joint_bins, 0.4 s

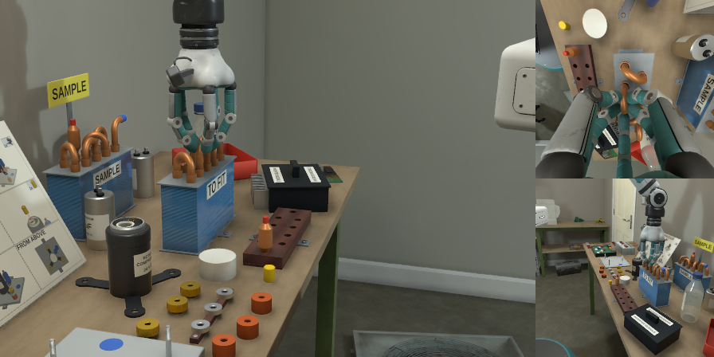R joints -4 46 90 -1 45 42, 649 36 166, -1 -1 -100, 79 -62 0, 21, tips 0 -20 146, 16 -5 146, 7 9 147, -15 19 147, -12 -4 147. Torso joints 760. Base. Camera 22 862 414, 50 -82 -29, -85 -52 1

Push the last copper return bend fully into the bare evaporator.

128 130 128 128 126 128 8 128 129 128 127 128 127 127 127 128 128 126 127 129 129 127 128 128 128 128
